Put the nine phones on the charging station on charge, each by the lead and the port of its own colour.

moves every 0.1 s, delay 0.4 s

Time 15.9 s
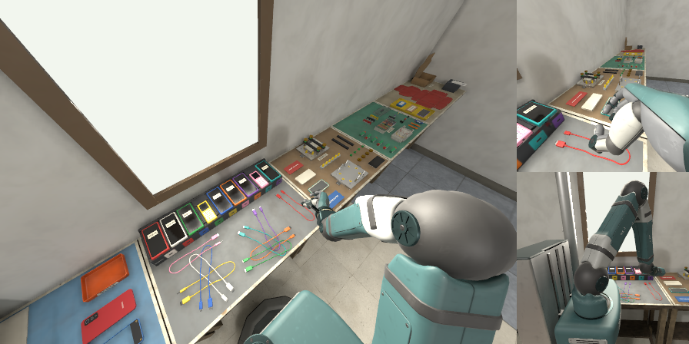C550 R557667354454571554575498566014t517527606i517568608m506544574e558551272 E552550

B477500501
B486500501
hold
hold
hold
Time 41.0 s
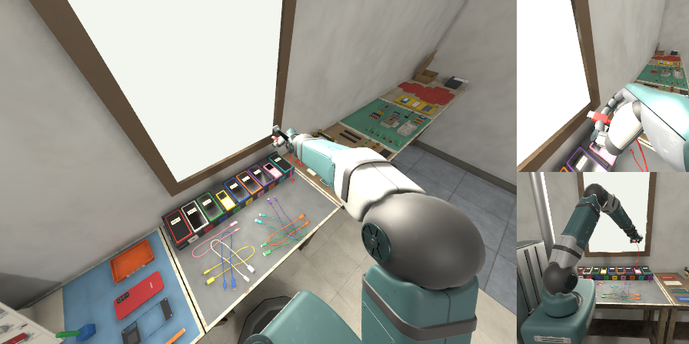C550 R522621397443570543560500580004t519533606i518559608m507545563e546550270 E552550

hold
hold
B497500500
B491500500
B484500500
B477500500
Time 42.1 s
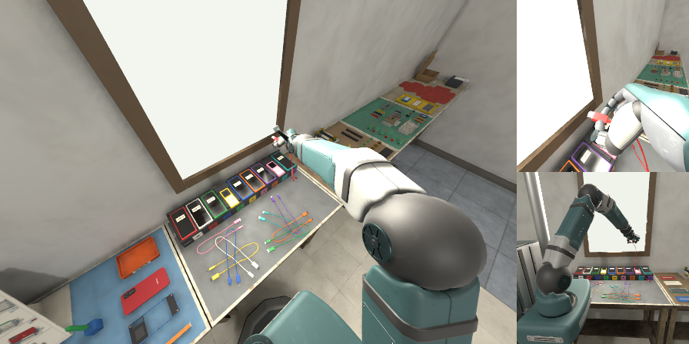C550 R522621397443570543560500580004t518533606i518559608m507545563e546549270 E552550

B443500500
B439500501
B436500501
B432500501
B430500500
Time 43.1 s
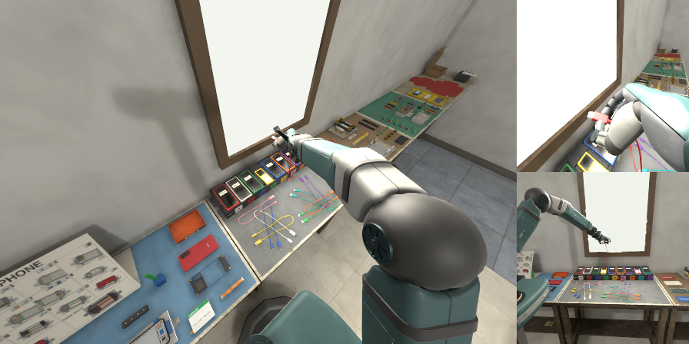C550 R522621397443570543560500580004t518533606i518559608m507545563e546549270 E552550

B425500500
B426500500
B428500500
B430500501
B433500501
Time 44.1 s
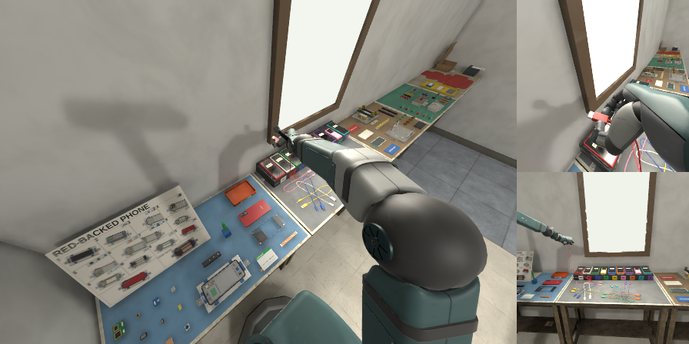C550 R522621397443570543560500580004t518533606i518559608m507545563e546549270 E552550

B460500500
B466500500
B473500501
B479500501
B486500500
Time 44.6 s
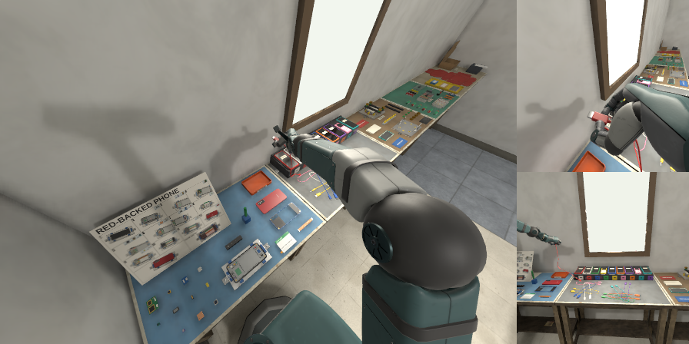C550 R522621397443571543560500580005t519533606i518559608m507545563e546549270 E552550

B492500500
hold
hold
hold
hold
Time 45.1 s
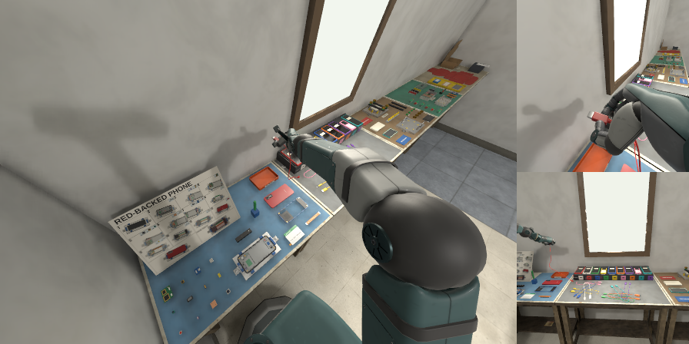C550 R523621397443571543560500580005t519533606i518559608m507545563e546549270 E552550

hold
hold
hold
R484497484500497499500
R472493472501494499500
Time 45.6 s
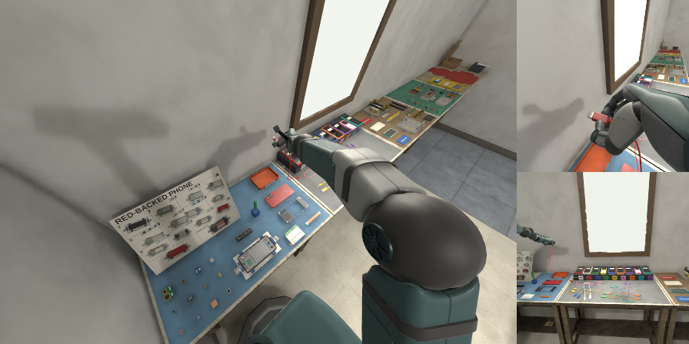C550 R522621397443570543560500580005t519533606i518559608m507545563e546549270 E552550

R488489485501497499500
R516488510501502499500t501506498
R535489529500506500500
R541489534500507500500
R543487534500507500500
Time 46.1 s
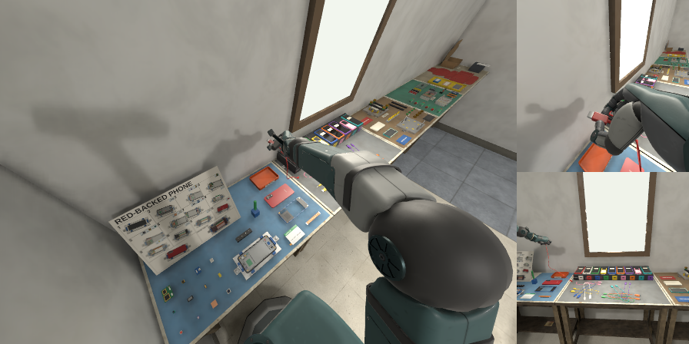C550 R518617392443571541557498582005t519533606i518559608m507545563e545546266 E552550

R546487532500507500500t501508497i501491495
R548491520500507500500t502509496i502490494
R547496503501507500500t501508497i502492495
R542501484501507500500t500506498i501493496
R537507471500506500500t500506498
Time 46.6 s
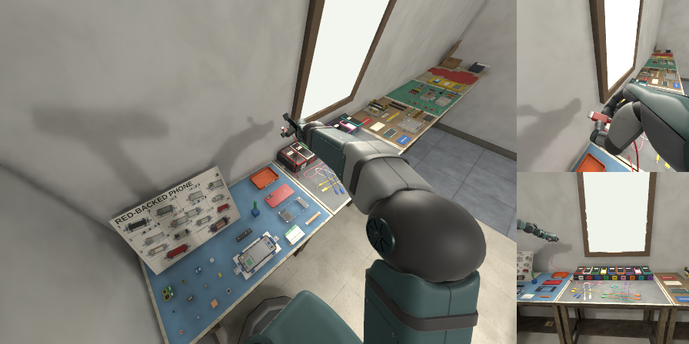C550 R536612406447571547565498576005t519533607i518559608m507545563e550552274 E552550

R533517467500505500500
R532527467500505500500t501508496i502492495
R531535468500505500500t501509496i502490494
R530539469500505500500t500511495i502489493
R529541469499505500500t501512494i503488492
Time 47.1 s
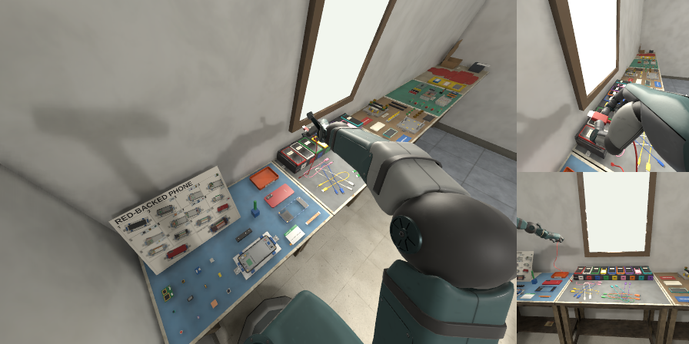C550 R557615399453571553573498568005t520533607i518559607m507545563e556548268 E552550

R529541469499506500500t501514493i503486491
R530541469500506500500
R529541470500506500500t501515493i499485490
R529541470500506500500t501513494i501486491
R530541473500506500500t501515493
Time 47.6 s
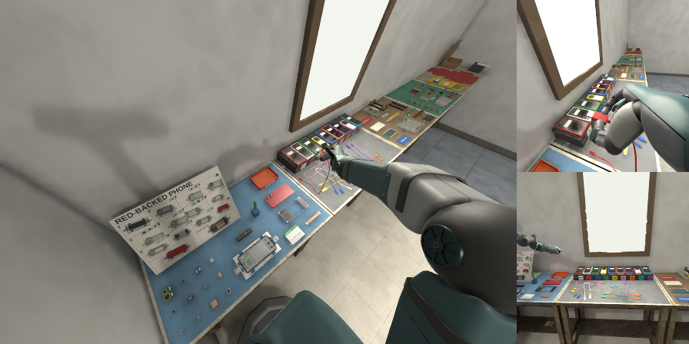C550 R572634382458571557580498560004t520533606i523559608m507545563e560546265 E552550

R530542484499506500500t501513494i503487492
R531543499499505500500t501512494i503488492
R527540519500504500500t500510495i502489493
R520538532t500508496i501491494m500500499
R508540535500499500500t501510496i500489493
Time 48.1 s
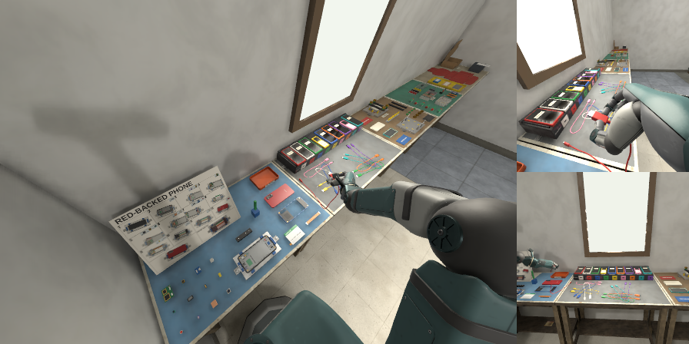C550 R587656369465571562586498551004t520533607i518559607m507545563e567551270 E552550

R495544530500497500500t501512495i503488493
R483547523500496500500t501513494i502487492
R476545519501495500500t501515492i501485490m500500501
R475537520502496500500
R477528522502496501500
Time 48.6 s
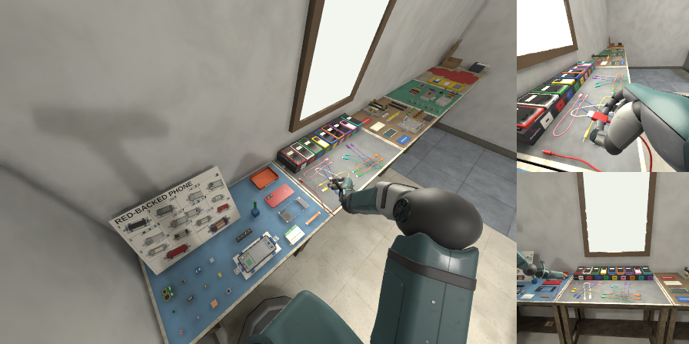C550 R593680384465571561586499550004t520533607i522559608m507545562e573571286 E552550

R478522525502497501500i503486491
R478520527503497502500
R478519528503497502500
R479518526502497501500
R483516521502498501500
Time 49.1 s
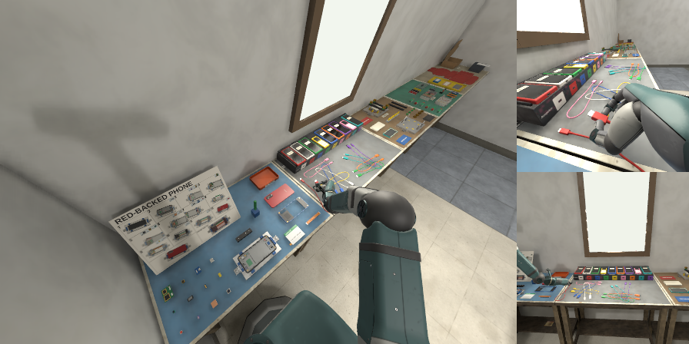C550 R582696394461569561583498556004t520533606i518559607m507545563e569589297 E552550

R487513516502498501500
R492510511
R495507507t500511495i502489493m500500499
R498504503t500506498i502493496
hold
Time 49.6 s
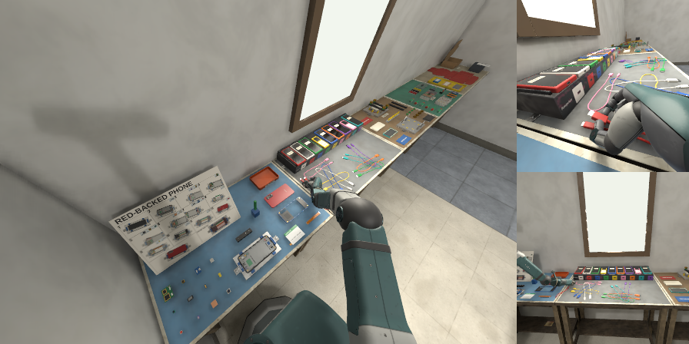C550 R572705407456566561580498560004t520533606i518559607m507545563e565604301 E552550

hold
Ri501493496
Ri501492495m500500501
Ri500493496
Ri501493496
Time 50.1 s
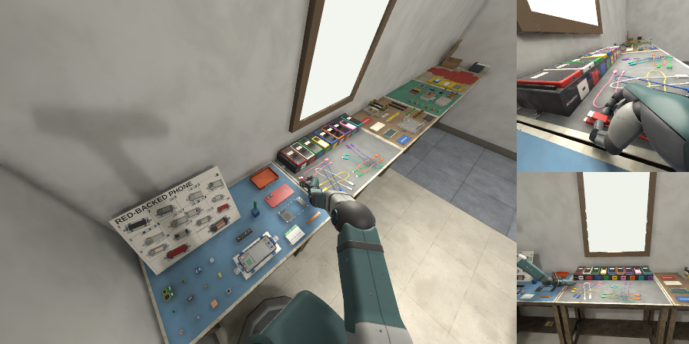C550 R570707408456566561580498560004t521533607i519559607m507545562e564608302 E552550

R501499501
R503496501
R507493502500501500500t499506498
R513495504500502500500
R516499506500502500500t498507496i501493497
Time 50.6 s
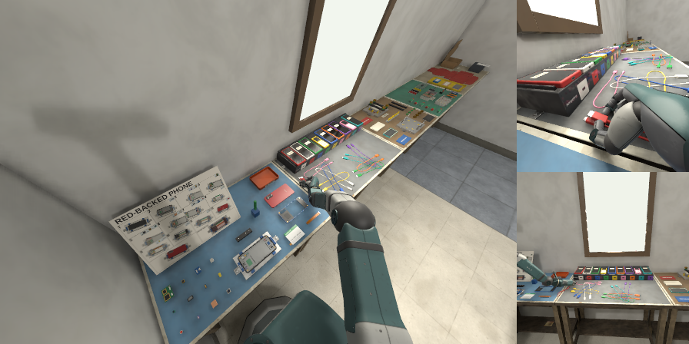C550 R571707408456566561580498560005t521533607i518559607m507545563e564608302 E552550

R513504505500502500500
R508505503
hold
hold
hold
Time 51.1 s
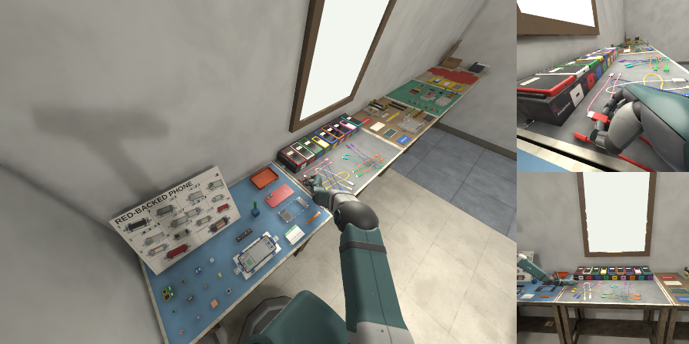C550 R577706411457566562582498558004t519533606i518559608m507545563e566609301 E552550

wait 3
R499500500
hold
hold
Rt500506498i501493497
Rt500503499i501497499
Rt500499500i500501500
Rt500497500i500503500
Rt500495500i499504499
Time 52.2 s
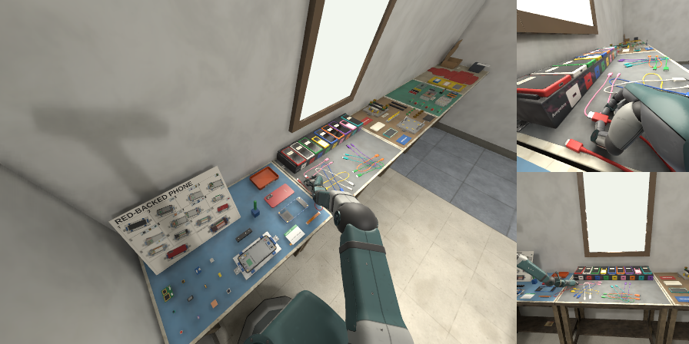C550 R577707411458566562582498558004t518533606i518559608m507545563e567610302 E552550

Rt499493500i499508499m500499504
Rt499496500i499506500m500499506
Rm500500506
R500499500m500500506
R500495500m500499505
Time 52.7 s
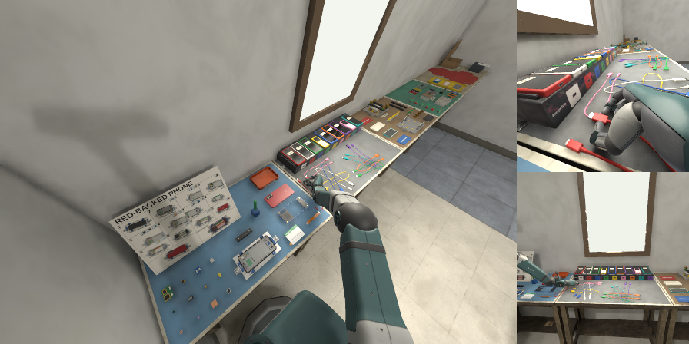C550 R577707411458566562582498558010t518529606i518563608m507545563e567610302 E552550

R500488500m500499504
R501482501
R502477503
R504471506
R506465509500501500500
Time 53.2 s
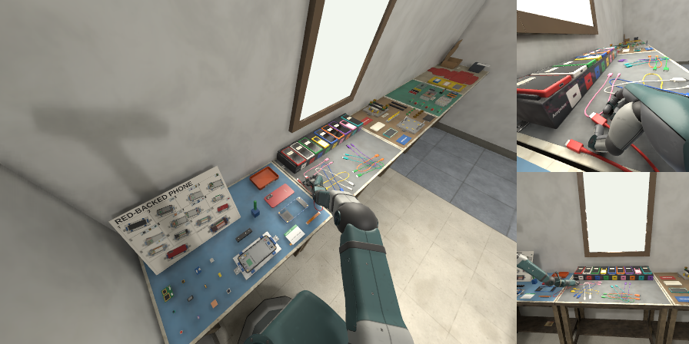C550 R577705411458566562582498558015t517526606i517568608m507544572e567608301 E552550

R505473507
R503487504
hold
R500501500
hold
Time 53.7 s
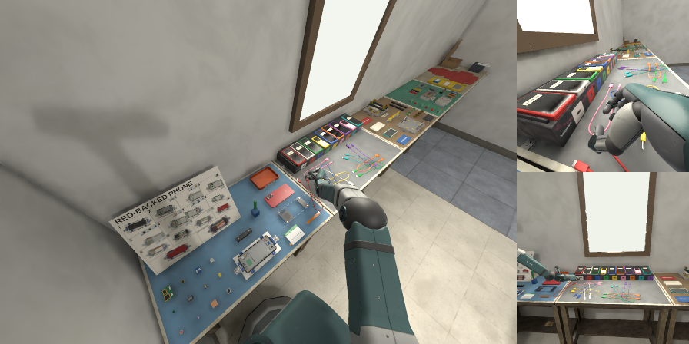C550 R579691414458565563582498557015t517526606i517568608m507544574e567598300 E552550

hold
B501500500
B505500500
B512500500
B521500500
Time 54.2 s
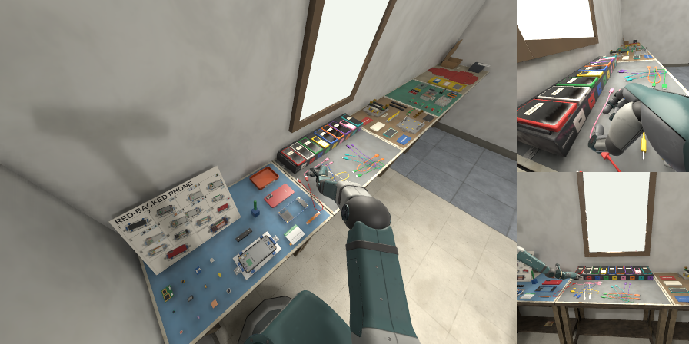C550 R579690414458566563582498557015t517526606i517568608m507544574e567598300 E552550

B530500500
B537500500
B544500500
B550500499
B557500499
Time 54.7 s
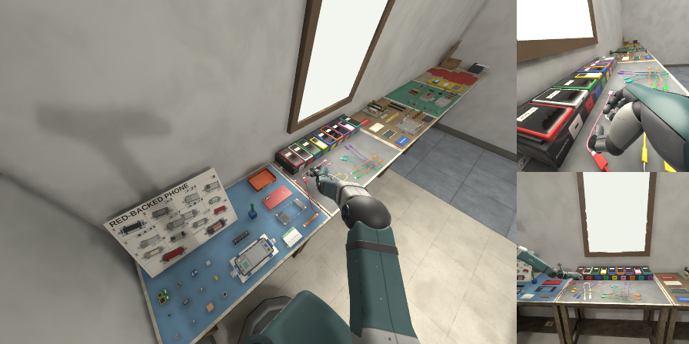C550 R580690414458566563582498557015t517526606i517568608m507544574e567598300 E552550

B562500499
B566500500
B569500500
B572500499
B573500499
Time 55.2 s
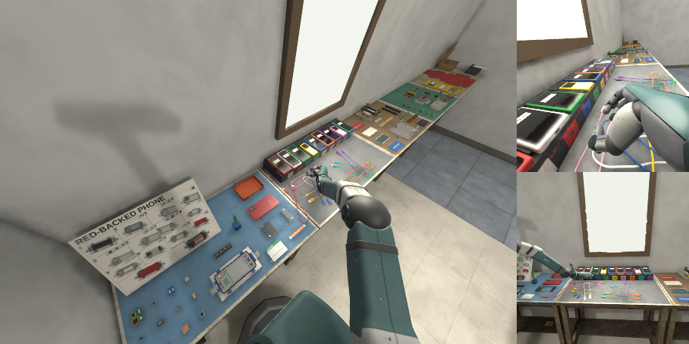C550 R579690414458566563582498557015t517526606i517568608m507544574e567598300 E552550

B574500499
B574500500
B573500499
B571500499
B568500499
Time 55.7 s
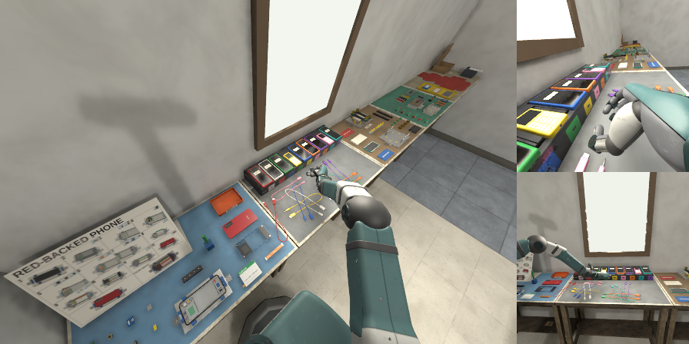C550 R579690414458566563582498557015t517526606i517568608m507544574e567598300 E552550

B564500500
B559500500
B554500500
B548500500
B541500500
